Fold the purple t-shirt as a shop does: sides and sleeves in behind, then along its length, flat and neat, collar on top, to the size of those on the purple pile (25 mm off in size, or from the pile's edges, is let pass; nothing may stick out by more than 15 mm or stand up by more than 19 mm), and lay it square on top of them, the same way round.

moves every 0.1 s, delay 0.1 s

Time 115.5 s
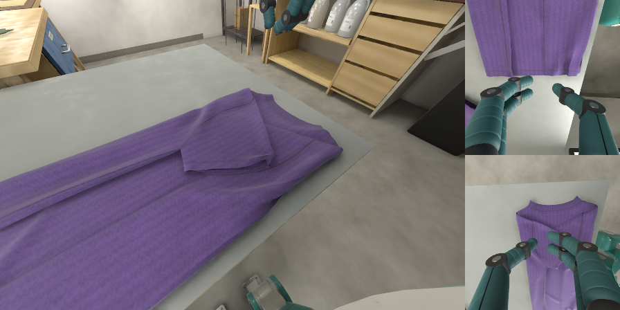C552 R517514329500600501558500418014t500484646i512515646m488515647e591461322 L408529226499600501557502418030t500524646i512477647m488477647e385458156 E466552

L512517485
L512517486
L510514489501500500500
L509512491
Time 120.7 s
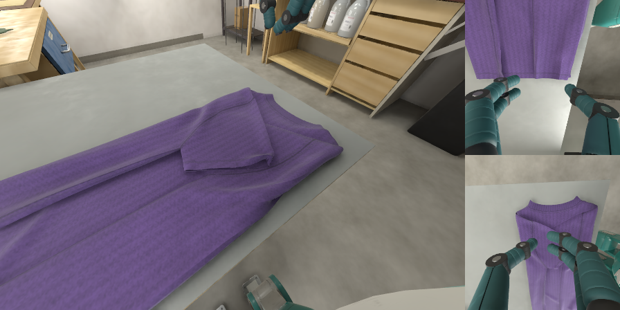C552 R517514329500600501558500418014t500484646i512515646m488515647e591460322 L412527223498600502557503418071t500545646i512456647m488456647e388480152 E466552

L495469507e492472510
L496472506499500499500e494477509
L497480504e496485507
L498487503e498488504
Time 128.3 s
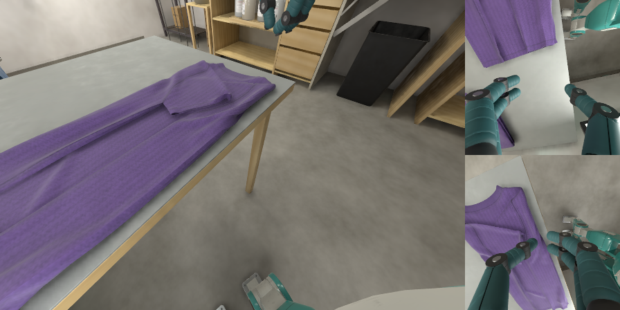C552 R517515329500600500558500418014t500484646i512515646m488515647e591462323 L410515226500600500557500418071t500545646i512456647m488456647e385469156 E466552

R500530499498500499500e498534511 L500527500498500499500e493512503
R500525501500500500500e500531509 L500525500500500500500e495511500
R501523499e500529508 L501523499e496511499
R500519500e501525507 L500519500e497510499
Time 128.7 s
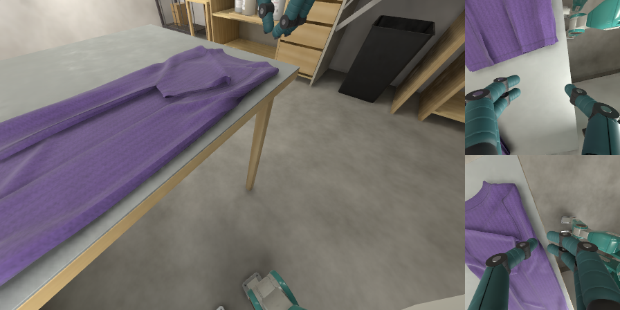C552 R517515329502600498558497418014t500484646i512515646m488515647e590463328 L410514226501600498557498418071t500545646i512456647m488456647e382462158 E466552

R500515500501500501500e500522506 L500519500e497511500
R500518500e500524505 L497515505504499500500e505471495
R500516500501500500500e500524505 L496505511506501503500e512441498
R500515501e499523504 L498504511505502504500e509471502
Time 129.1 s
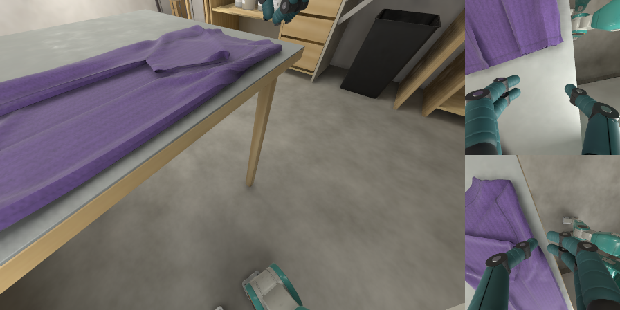C552 R516511331501600499558499418014t500484646i512515646m488515647e590462331 L408508229499600503558503418071t500545646i512456647m488456647e383440158 E466552

R500513501501500501500e500522504 L503514500500501501500e501515500
Re500517503 L501517489497499498500e500523494
L500509490497499498500e502509495
R500499500 L500502497e501500498
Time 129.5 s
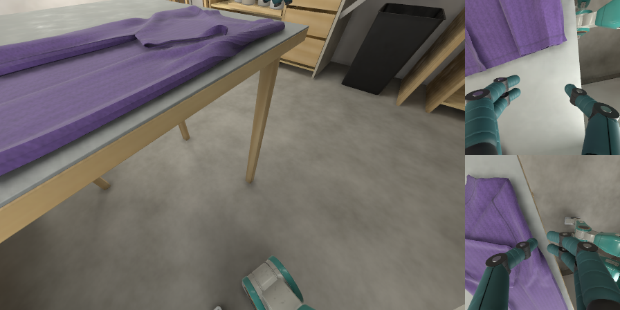C552 R515506332500600501558500418014t500484646i512515646m488515647e589461333 L408506228500600501557501418071t500545646i512456647m488456647e383438158 E466552

R501501500500500500500
hold
hold
E508495
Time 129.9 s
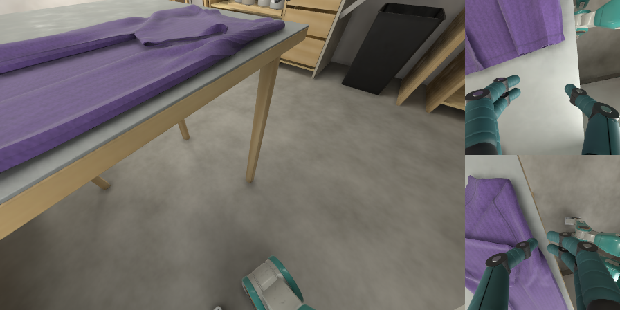C552 R515506332500600501558501418014t500484646i512515646m488515647e589461333 L408505228500600501557501418071t500545646i512456647m488456647e383437158 E466552

E531483
E564465
E597447
E622433
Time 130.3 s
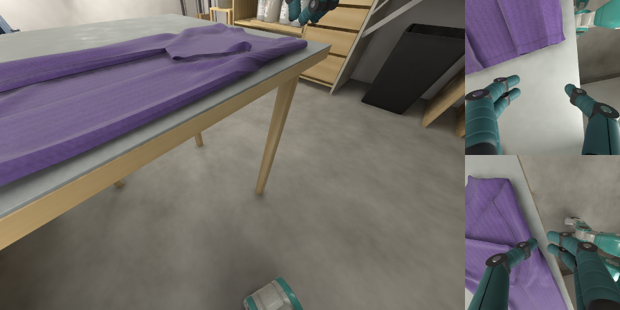C547 R531507327500600501544501410014t500484646i512515646m488515647e603462317 L409507241500600501544500410071t500545646i512456647m488456647e373439176 E475547

E631428
E624432
E601445
E565464
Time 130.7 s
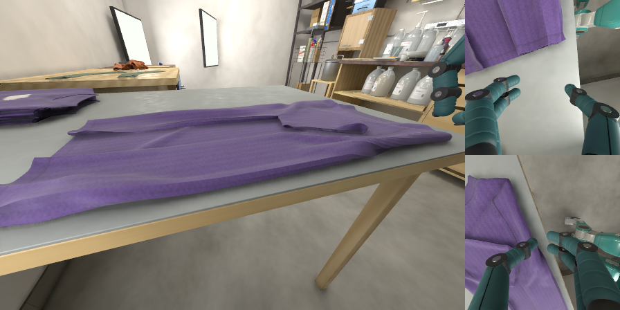C530 R576514295500600500492500400014t500484646i512515646m488515647e633469249 L428514283500600500491500400071t500545646i512456647m488456647e363445246 E505530

hold
hold
hold
hold
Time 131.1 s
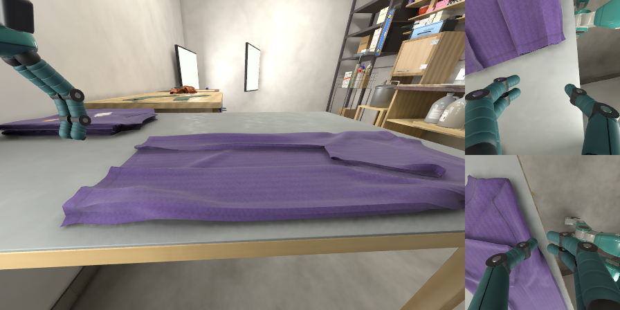C525 R586516281500600500476500403014t500484646i512515646m488515647e635471226 L438516294500600500475500403071t500545646i512456647m488456647e368448268 E515525

hold
hold
R497498505t500498500i500502500m500502500 L500500501500499500500t500498500i500502500m500502500
R494496511500501500500t500496500i500504500m500504500 L501500501500498500500t500495500i500504500m500504500
R491496513500503500500i500504500m500504500e495502518 L501500503500496500500t500497500i500503500m500503500
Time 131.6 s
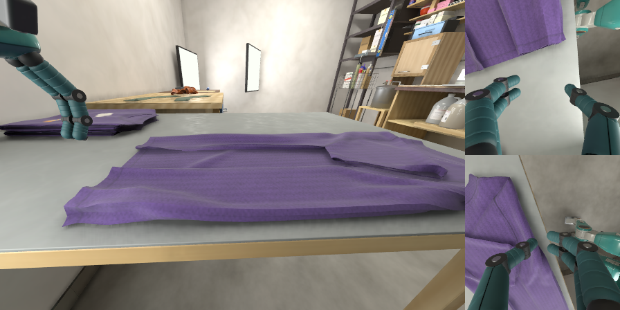C525 R585515283500600500475500403017t500482646i512516646m488516647e634472229 L438516295500600500476500403068t500543646i512458647m488458647e368447268 E515525

R487496513500504500500t500497500i500504500m500504500e493497522 L502500505500494500500t500492499i500506500m500506500
R481496513500505500500t500497500i500504500m500504500e492499525 L502499507500492500500t500481496i500515498m500515498
R476496513500507500500t500496500i500504500m500504500e490500528 L503499508500491500500t500496500i500505500m500505500
R472495512500509500500t500496500i500504500m500504500e488494530 L504499510500489500500t500495500i500505500m500505500
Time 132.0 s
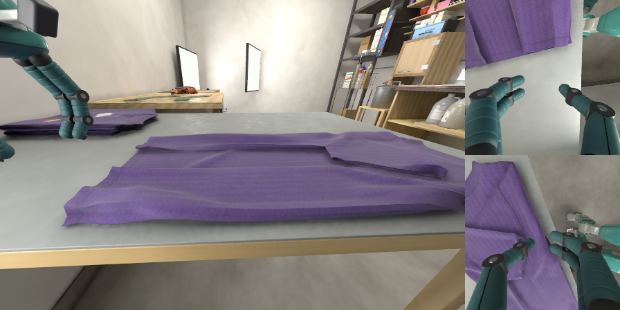C525 R579514288500600500469500405025t500479646i512520647m488520647e632472236 L439515297500600500486500401047t500531644i512467646m488467646e370446269 E515525

R467495512500510500500t500497500i500503500m500504500e485493533 L504499511500486500500t500504502i500499501m500499501
R461495512500511500500t500496500i500504500m500504500e482491536 L504498513500484500500
R457495512500512500500i500504500m500504500e477491539 L505498515500482500500
R456496510500512500500t500495500i500505500m500504500e476489537 L505499516500482500500t500501500
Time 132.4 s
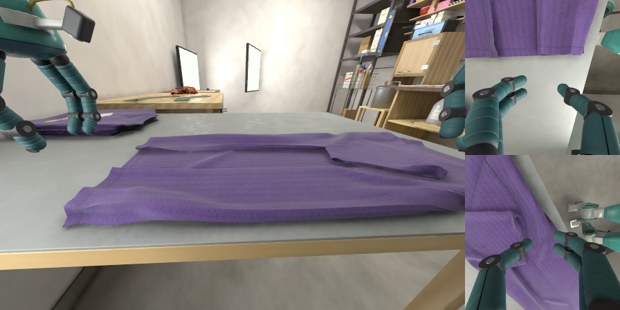C525 R561511293501600500453500412035t500474646i512525647m488525647e623468255 L441515303500600500511500401049t500533646i512467647m488467647e374439273 E515525

R457495510500512500500e472491536 L505499516501482500500
R456496509500513501500t500496500i500504500m500504500e470497534 L505498515501482499500
R455496508500513501500t500497500i500503500m500504500 L506498515500482499500
R456497507500513500500t500496500i500504500m500505500e468492529 L506498515500482500500
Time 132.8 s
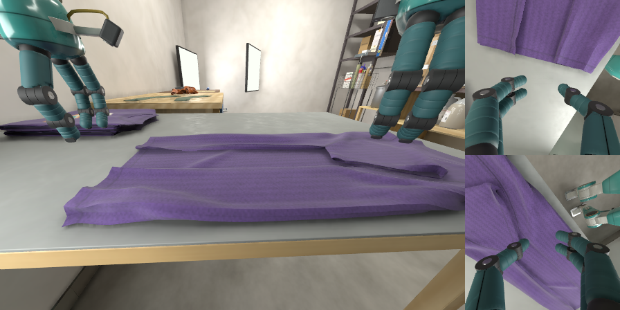C525 R542510297501600500437500422044t500469646i512530647m488530647e610466270 L443514309500600500537500407050t500534646i512467647m488467647e379435277 E515525

R456497506500513500500e467485526 L505498516500482500500
R457497505501513500500e465489524 L505498516500482500500
R456497504500512501500e464495522 L505499515500481500500
R457498503500512501500i500501500 L505499515501482500500
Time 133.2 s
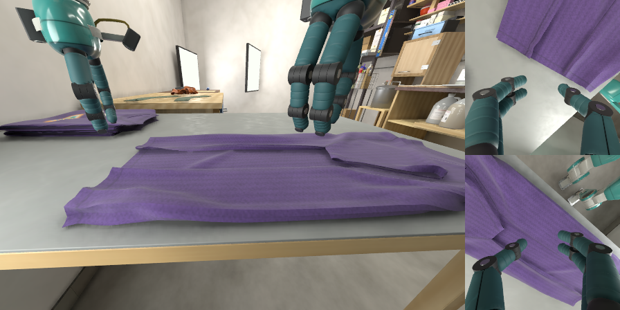C525 R526509299501600500425501434049t500466646i512532647m488533647e598462279 L445513315499600500558500418050t500534646i512467647m488467647e384431279 E515525

R456498502500513500500 L506498515501482499500
R456499500500513500500 L505498515500482500500
R456499500501513500500 L505498516500482500500
R456500499501513501500 L505498516500482500500e511497507
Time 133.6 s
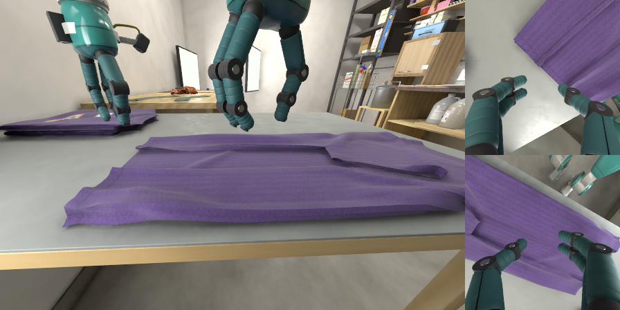C525 R507508300501600499414500450050t500466646i512533647m488533647e581461286 L448513322499600500578500437050t500534646i512467647m488467647e389428283 E515525

R457499498500512501500 L505498515500482500500
R456500497500512501500 L505498515500482500500
R456500496500513500500e459493503 L506498516500482500500
R456501495500513500500 L505499516500481500500
